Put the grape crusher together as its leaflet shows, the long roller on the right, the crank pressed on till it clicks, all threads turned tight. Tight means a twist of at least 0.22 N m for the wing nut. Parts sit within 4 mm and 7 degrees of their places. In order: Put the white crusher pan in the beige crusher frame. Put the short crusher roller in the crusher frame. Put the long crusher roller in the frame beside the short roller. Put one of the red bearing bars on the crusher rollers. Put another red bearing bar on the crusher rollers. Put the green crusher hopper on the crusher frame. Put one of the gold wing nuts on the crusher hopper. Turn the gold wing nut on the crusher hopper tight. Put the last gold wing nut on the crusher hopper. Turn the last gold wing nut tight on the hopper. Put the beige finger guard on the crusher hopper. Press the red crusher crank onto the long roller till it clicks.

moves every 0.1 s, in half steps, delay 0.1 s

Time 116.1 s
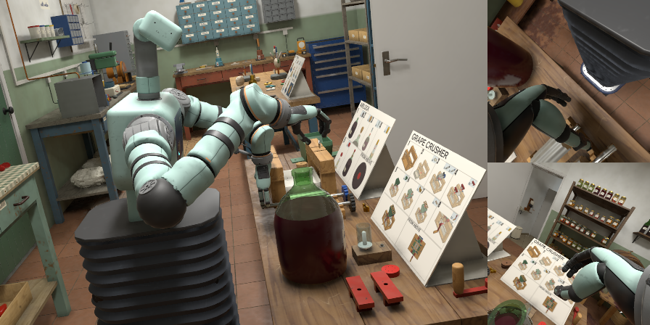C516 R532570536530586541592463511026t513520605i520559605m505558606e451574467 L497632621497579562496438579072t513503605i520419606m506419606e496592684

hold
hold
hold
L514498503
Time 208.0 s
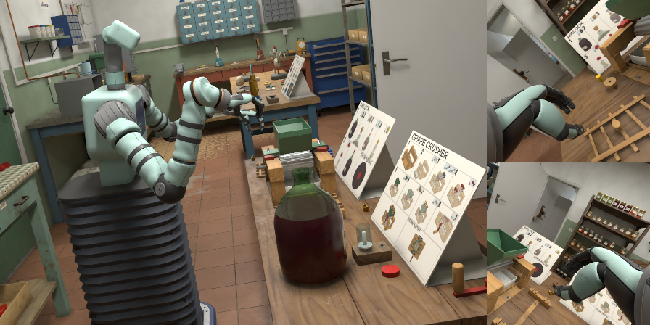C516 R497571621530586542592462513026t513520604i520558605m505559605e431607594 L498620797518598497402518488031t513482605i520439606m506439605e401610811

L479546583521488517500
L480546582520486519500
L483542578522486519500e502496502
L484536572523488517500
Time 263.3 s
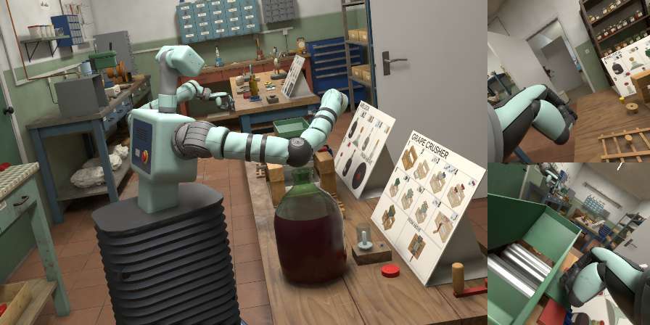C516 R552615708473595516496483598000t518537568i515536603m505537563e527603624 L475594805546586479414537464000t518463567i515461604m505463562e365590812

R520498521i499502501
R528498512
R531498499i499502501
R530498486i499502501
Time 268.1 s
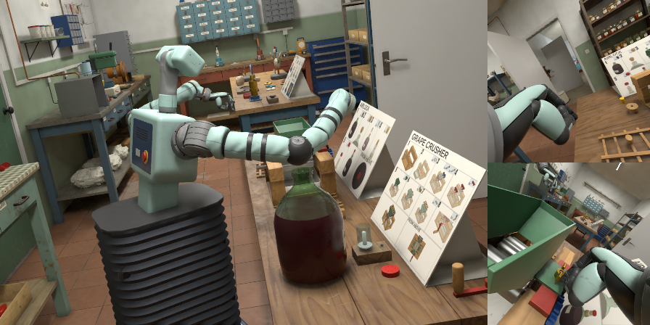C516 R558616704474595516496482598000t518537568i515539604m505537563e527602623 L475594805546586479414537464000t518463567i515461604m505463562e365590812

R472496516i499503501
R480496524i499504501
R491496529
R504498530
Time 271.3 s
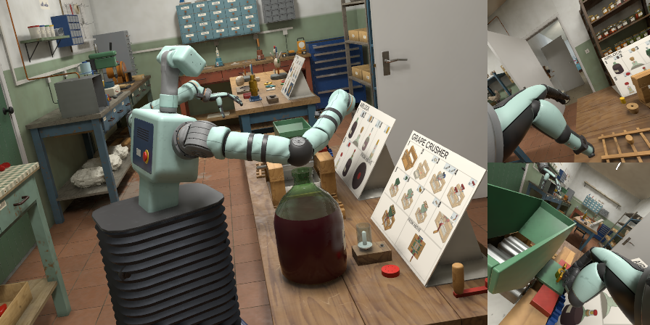C516 R558616705474595516496483598000t518537568i514545606m505537563e527602623 L475594805546586479414537464081t513510603i520412605m505410606e364590812

Ri502482493
R489496495 L495496495t500492502i500503501m500503500
R498496500i502487495 L504508491500504500500t500486502i500508501m500509500
R507492504i502488494 L515522487499508504500t500488501i500512501m500512500
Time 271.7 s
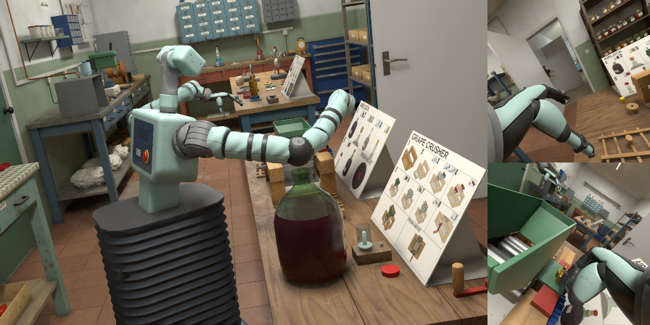C516 R558616705474595516496483598000t518537568i515536603m505537563e527602623 L476595805546586479414537465081t513507604i520413605m505412605e364590812

R507478506i502490495 L531540482498514508500t500489500i500511500m500512500
R506460501i500502501e503490515 L546560476498520510500t500491500i501510500m500512500e547464519
R500440490502506500500i499504502e504474499 L553570475495520511500t500491500i501510500m500512500e561494522
R493422476504512501500i499504502 L553572473495522511500t500497500i500501500m500502500e575542523
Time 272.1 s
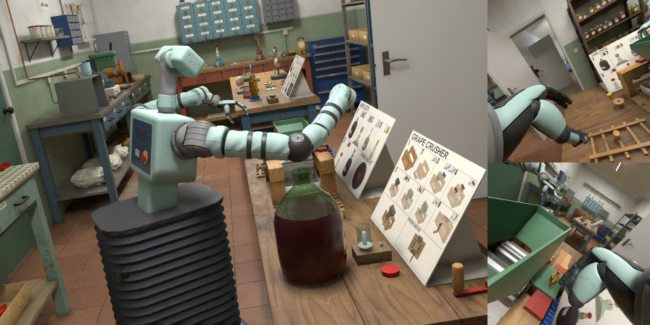C516 R559610705473595516496482598000t518536568i516534602m505537563e528600626 L483606800537588472408531475054t513493605i520427606m505427605e371584814

R483416455506520501500 L555570467497524512500t500493499i500502499m500502499
R476422441506526501500 L555572465497524512500t500498500i500502500m500503500
R471430436508530500500i500503501 L553568465498524510500t500499500i500502500m500503500
R469440438510532500500 L550564468498522510500t500495500i500505500m500506500
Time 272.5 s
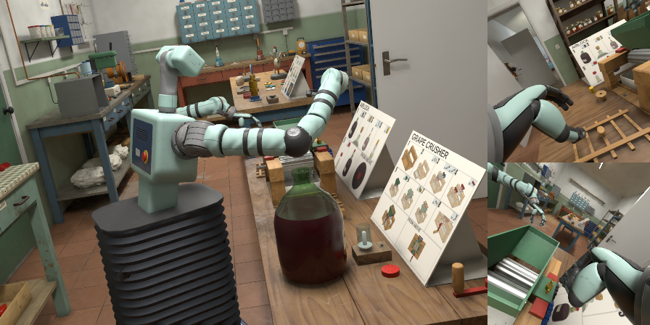C516 R556593695477594524513478597000t518537568i515537603m505537563e526592614 L495623794523590464403521491044t513488605i520431605m505431605e388597818

R466450439510534502500 L538548476498516508500t500499500i500501500m500501500
R464460443510534502500i499502501 L524530485499510504500t500495499i500503499m500502499
R461468446508534502500 L510514492500504502500t500502500i499500500m500499500
R459474446508534502500 Lt500503500i499500500
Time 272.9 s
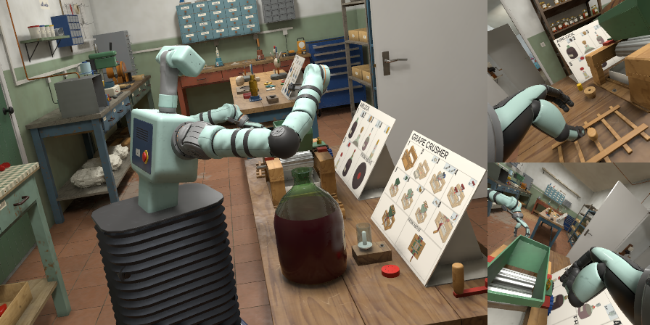C516 R549583683485592536538471588000t518537568i515540605m505537562e515586594 L503633789514591461401516501038t513485604i520434605m505434605e401607816

R457480445510532502500e427470430 Li500499500
R456482449508532502500e440504446 Lt500502500
R458480448508532502500e455532461
R462478442508534502500e462546469
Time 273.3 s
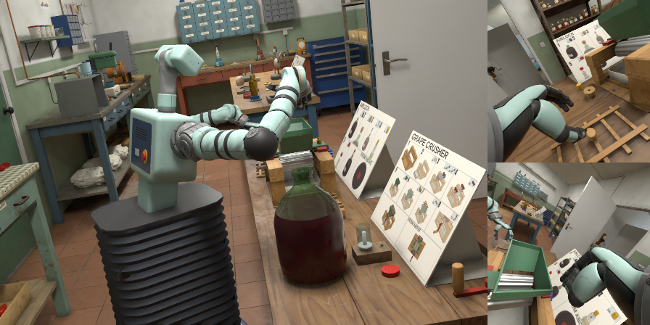C516 R540578672495589545559466573000t518537568i514540605m505537562e500581579 L503633789514591461401516501042t512488605i520433605m505434605e401607816

R465474439508534502500
R468468440506532501500
R476470452504524501500
R483476465504516501500
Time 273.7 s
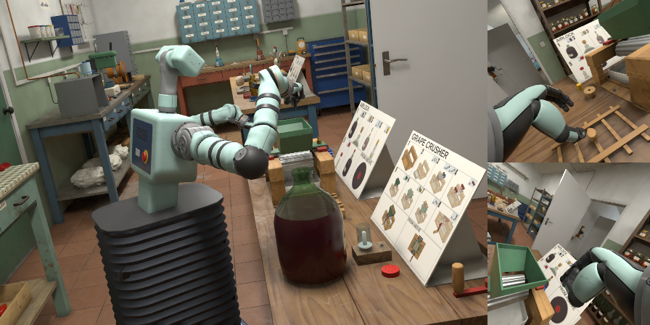C516 R533573660507586550575462554000t518537568i514540605m505537562e492591573 L503633789514591461401516501042t512488605i520433605m505434605e401607816

R492486482
R497494493
hold
hold
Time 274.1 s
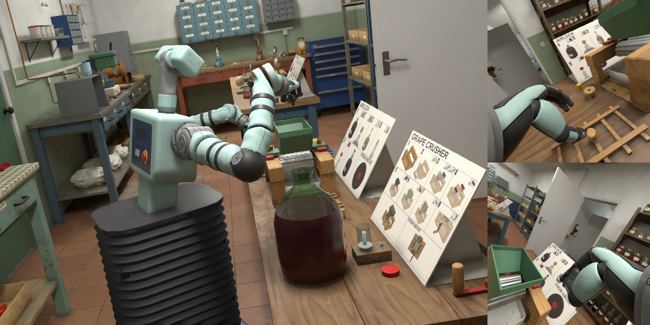C516 R532571657509586551578462550000t518537568i514540605m505537562e490592571 L503633789514591461401516501042t512488605i520433605m505434605e401607816

hold
L499508496
L501522494
L504538493
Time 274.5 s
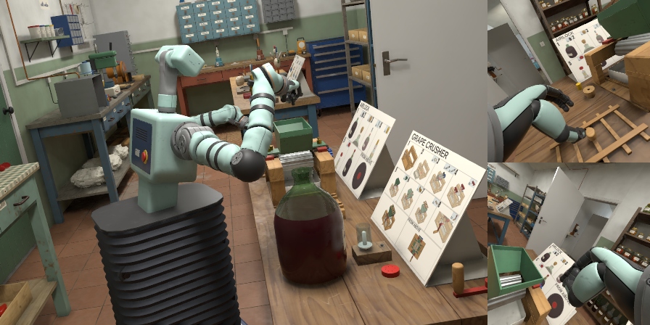C516 R532570656509586551578462550000t518537568i514540605m505537562e490592571 L503635788514591461401516501042t512488605i520433605m505434605e402608816

L504550491
L505548489
L502542490
L502540492
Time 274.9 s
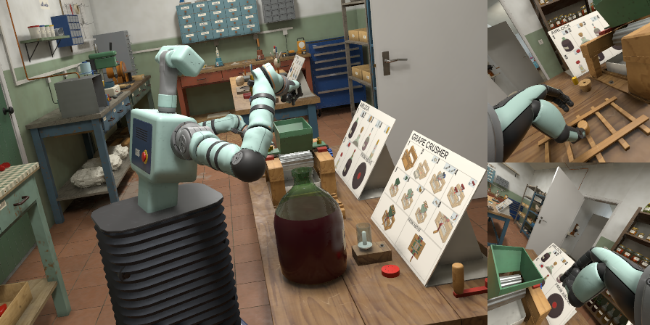C516 R532571657509586551578462550000t518537568i514540605m505537562e490592571 L504646786514591461401516501042t512488605i520433605m505434605e402614814

L500538490
L500532492
L499524494500502500500
L499512496
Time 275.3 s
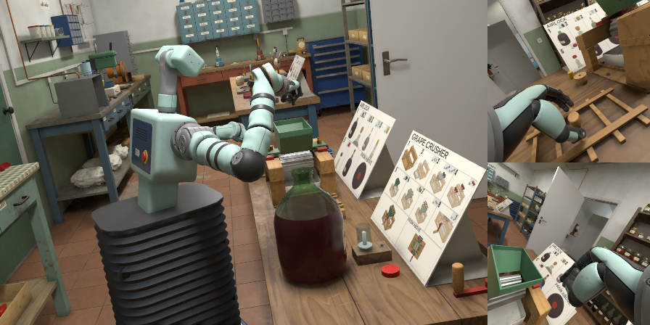C516 R532571657509586551578462550000t518537568i514540605m505537562e490592571 L505654785514591460401516501042t512488605i520433605m505434605e403619812

L498502498
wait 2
Lt500497500i500502500m500503500
Lt500495500i500505500m500505500
Lt500495500
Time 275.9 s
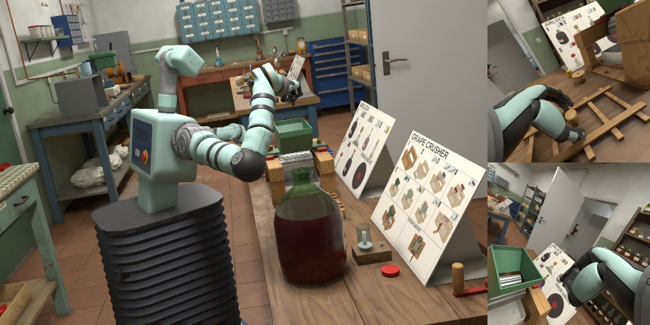C516 R532571657509586551578462550000t518537568i514540605m505537562e490592571 L505655784514591460401516502041t512488605i520433605m505434605e403620811

Lt500495500i500504500m500505500
Lt500496500i500504500m500505500
Lt500496500i500504500m500505500
Lt500496500i500504500m500505500
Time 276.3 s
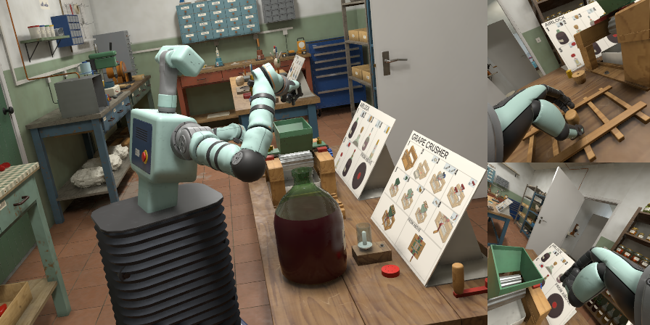C516 R532571657509586551578462550000t518537568i514540605m505537562e490592571 L505655784514591460401516502030t513482605i520439605m505440605e403620811

Lt500496500i500504500m500505500
Lt500495500i500504500m500505500
Lt500495500i500504500m500505500
Lt500498500i500504500m500501500
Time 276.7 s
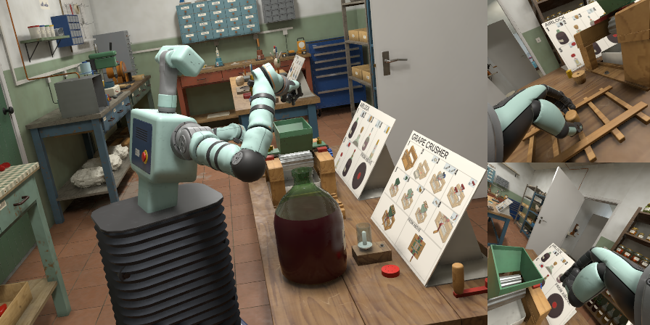C516 R532571657509586551578462550000t518537568i514540605m505537562e490592571 L505655784514591460401516502020t513478605i520444605m505446605e403620811

Lt500501499i500504500
Li500504500m500500499
Li500505500
Li500505500
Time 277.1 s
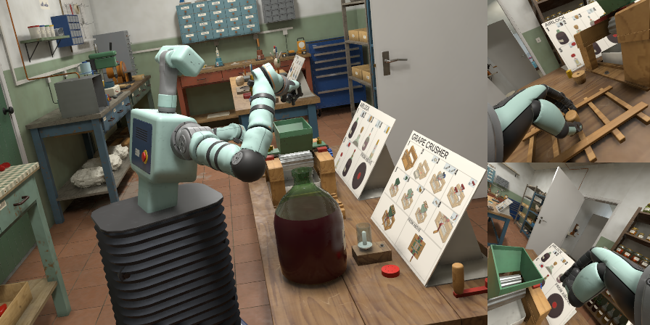C516 R532571657509586551578462550000t518537568i514540605m505537562e490592571 L505655784514591460401516502019t513478604i520448605m505446606e403620811

Lt500495500i500500499m500502500
Lt501493499i500499499m500503499
hold
L498496500i499501500
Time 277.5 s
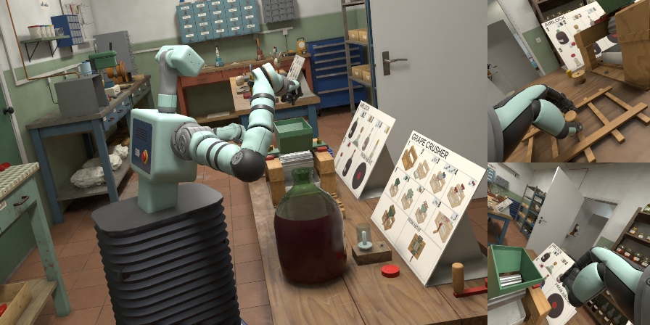C516 R532571657509586551578462550000t518537568i514540605m505537562e490592571 L505655784514591460401516502016t513477604i520449605m505447605e403620811

L498488500t500494499i499503500m500504499
L498476500
L498464502t500493499i500503499m500505499
L500454502i500503499
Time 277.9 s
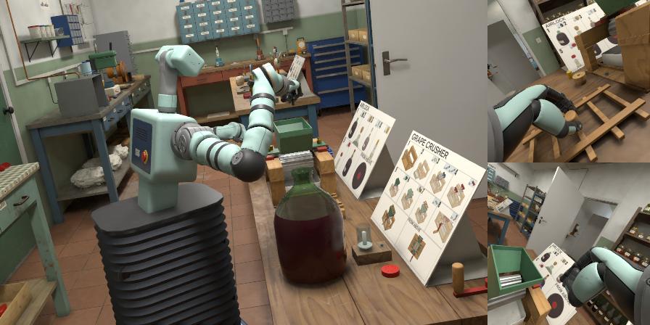C516 R532571657509586551578462550000t518537568i514540605m505537562e490592571 L505653784514591460401516502016t513476604i520450605m506447605e403619812

L500444500
L498440498
L498450500
L496466499
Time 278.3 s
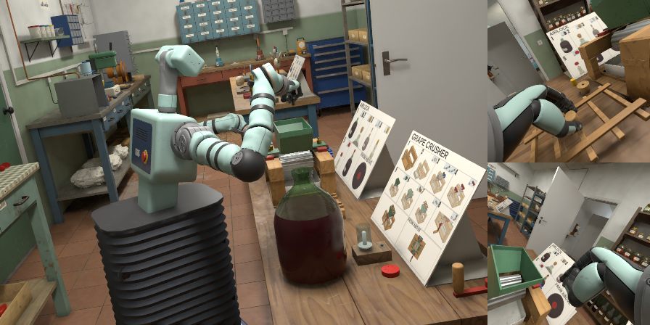C516 R532571657509586551578462550000t518537568i514540605m505537562e490592571 L505642784514591461401516502015t513476605i520450605m506447606e404613814

L498480500
hold
hold
hold
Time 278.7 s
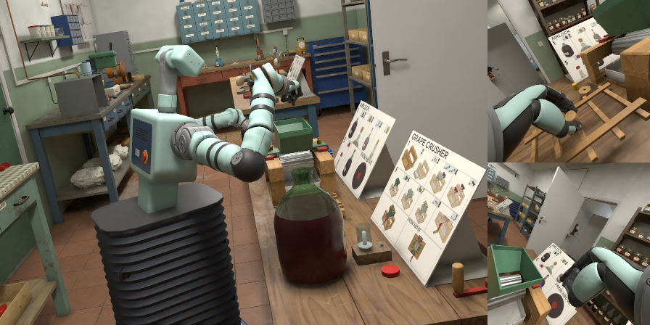C516 R532571657509586551578462550000t518537568i514540605m505537562e490592571 L505638784514591460401516502015t513476605i520450605m506447606e404610815

L500478498
L503454497
L507436495
L508422494
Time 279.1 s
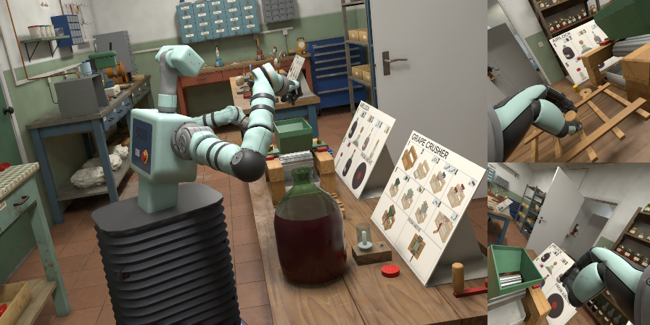C516 R532571657509586551578462550000t518537568i514540605m505537562e490592571 L506633784514591460401516502015t513476605i520450605m506447606e405608816

L509408488
L512400484
L511396480502498500500t500492498m499505498e538456502
L510396476e539454499
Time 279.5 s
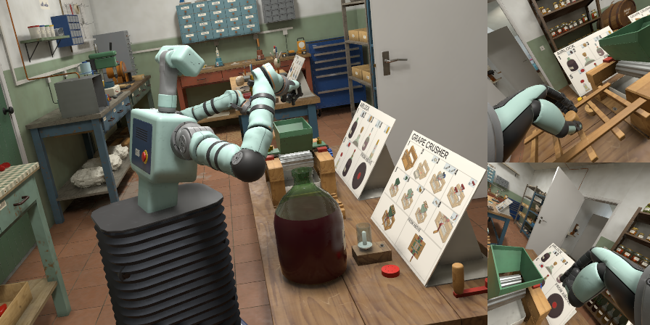C516 R532571657509586551578462550000t518537568i514540605m505537562e490592571 L508614782514591461401516502015t513476605i520450605m506447606e410598818

L509400469m499506498
L508402463m500505498
L509406453500500500500m500506498
L510410445t500491497m500506497
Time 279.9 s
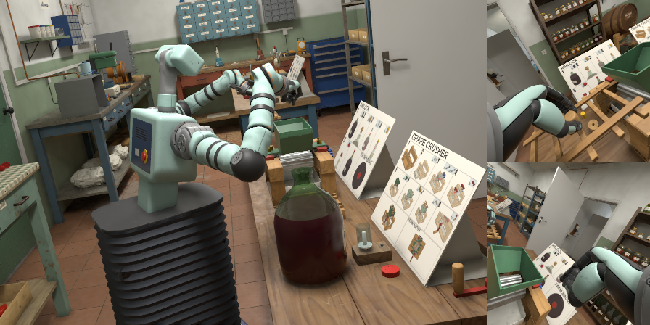C516 R532571657509586551578462550000t518537568i514540605m505537562e489592571 L511592775514591462401515501015t513476605i520450605m505447606e419587817

L512418437502500500500t500490497i499503499
L512428427502498500500t500489497m500507497
L515444415
L519458408502498500500
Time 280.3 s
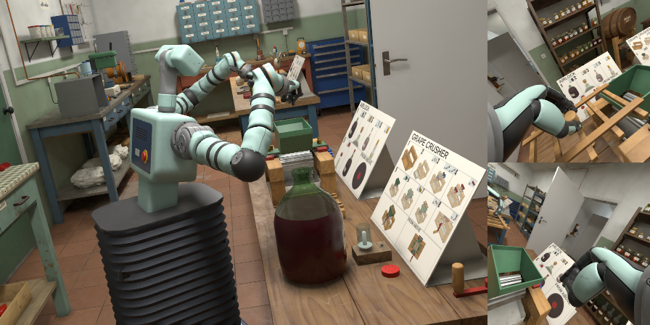C516 R532571657509586551578462550000t518537568i514540605m505537562e489592571 L514574761513592463401514501014t513476604i520450605m505447605e430574812

L521478404
L524496403502500500500
L527512406
L529526408502498498500
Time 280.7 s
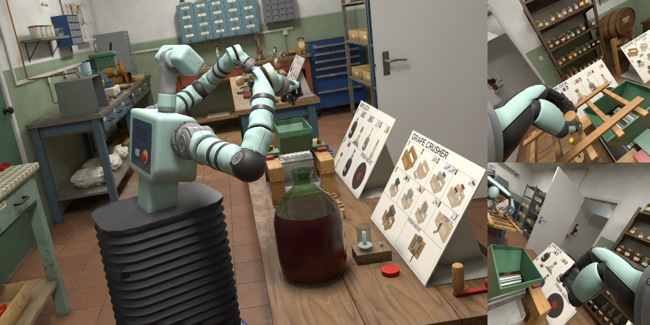C516 R532571656509586551578462550000t518537568i514540605m505537562e489592571 L519570740512593465401513500014t513476604i520450605m505447605e444566803

L530536412e561512448
L530544419500498500500e560518444
L531546427500498500500e551522448
L526544438502500498500
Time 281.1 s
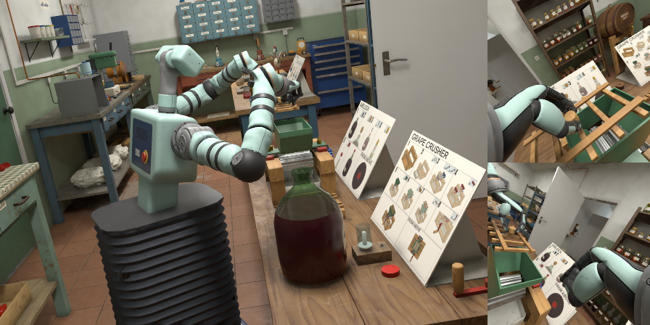C516 R532571656509586551578462550000t518537568i514540605m505537562e490592571 L526578720512593466401512499014t513476604i520450605m505447605e457567791

L518538455
L513526468
L507514485t499491498i500502500m500506498
Lt499493498i500501500
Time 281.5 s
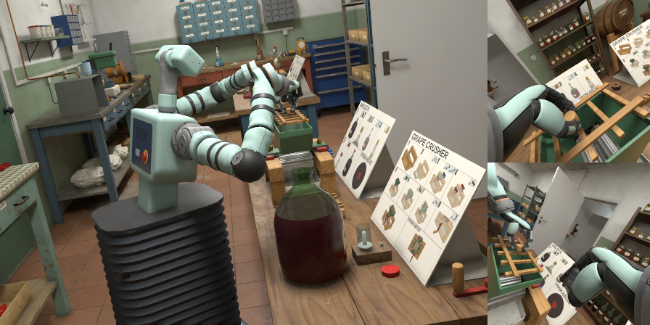C516 R532571656509586551578462550000t518537568i514540605m505537562e490592571 L532586708512594468401513499014t513476604i520450605m505447605e464570783

L498498502
L496496501500498500500
hold
L498496500500500500500
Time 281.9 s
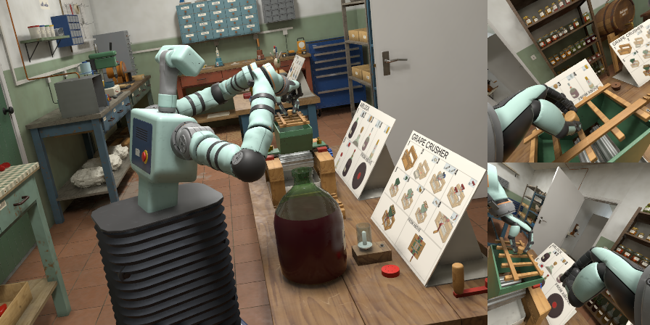C516 R532571656509586551578462550000t518537568i514540605m505537562e490592571 L532587708512594468401513498015t512476604i520450605m506447605e464571782

hold
hold
L493496503498500489500
L492496500495500478500
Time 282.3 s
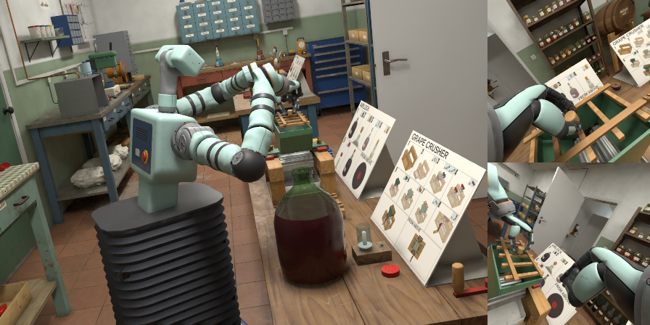C516 R532571656509586551578462550000t518537568i514540605m505537562e490592571 L532587708512594468401512499015t512476604i520450605m506447605e465571782

L490496500493500476500
L490498500495500478500
L494504499497500487500
L496508499
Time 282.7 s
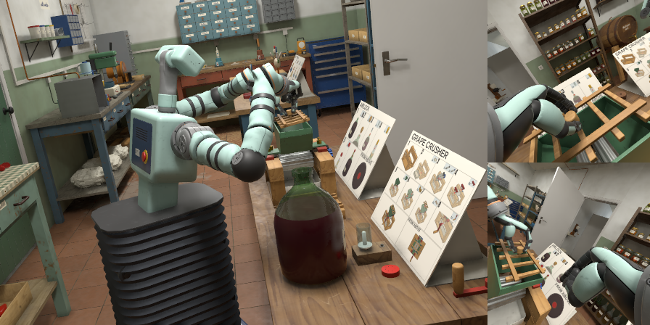C516 R532571656509586551578462550000t518537568i514540605m505537562e490592571 L531587707528589464404529498015t512476604i520450605m506447605e463576786

L497508503
L496506509
L495504505504500499500
L494502499508500500500
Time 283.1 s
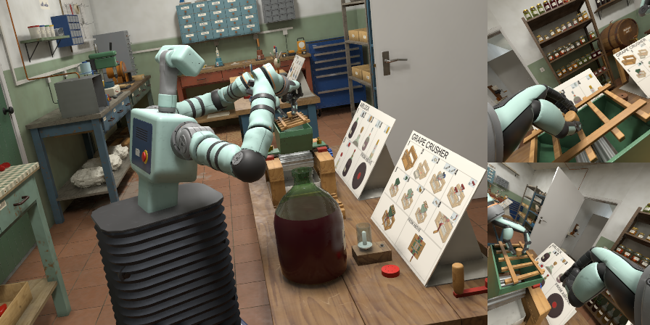C516 R532571656509586551578462550000t518537568i514540605m505537562e490592571 L531589708529588463405530497015t512476604i520450605m506447605e462578787

L491502496507500504500
L489502495502500509500
L497502497498500516500
L506506501499500522500
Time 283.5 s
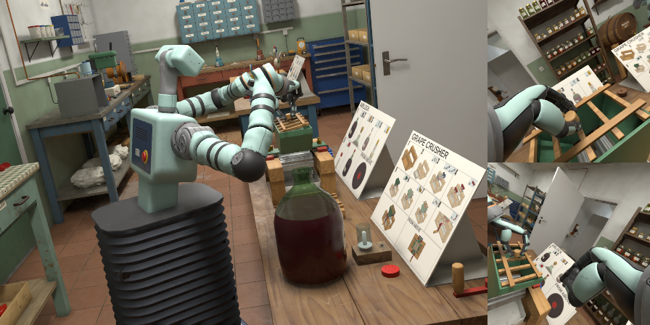C516 R532571656509586551578462550000t518537568i514540605m505537562e490592571 L530591707527591467404528499015t512476604i520450605m506447605e463577786

L506508501500500518500t501492498i499502499m499507497
L504506501499500512500t501491498i499503499
L502504502t501493498i500501499
L500500502
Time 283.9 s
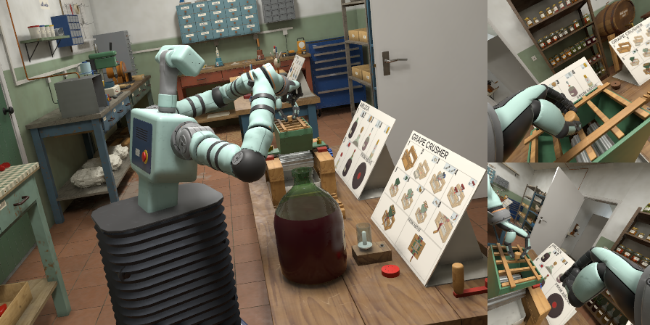C516 R532571656509586551578462550000t518537568i514540605m505537562e490592571 L531593707514593467401514499015t513476604i520450605m505447605e464575784

Li500501500
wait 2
Lt500496500i500501500m500503499
Lt500500501i500500499m500501500
Lt500501500i500499500m500499500
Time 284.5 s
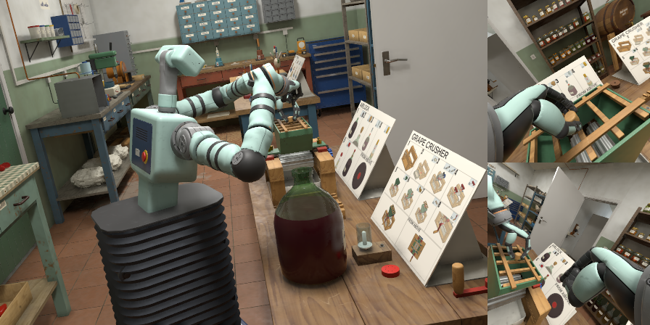C516 R532571656509586551578462550000t518537568i514540605m505537562e490592571 L532593707513593467401514499015t513477604i520450605m505447605e464575783

Lt500501500i500498500m500498500
Lt500502499i500497500m500497500
Lt500503500i500496500m500497500
Lt500508500i500489500m500491500
Lt500506500i500490500
